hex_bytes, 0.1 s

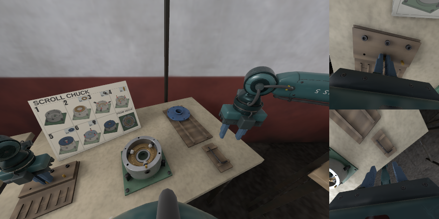R 240 320 269, 0 100 0, 99 0 -12, 46. L -463 483 184, 0 100 0, 93 0 37, 7. Base. Camera 522, 0 60 80, 100 0 0

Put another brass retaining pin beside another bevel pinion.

80080080080080080093E8038077D0800800800FFF800800800
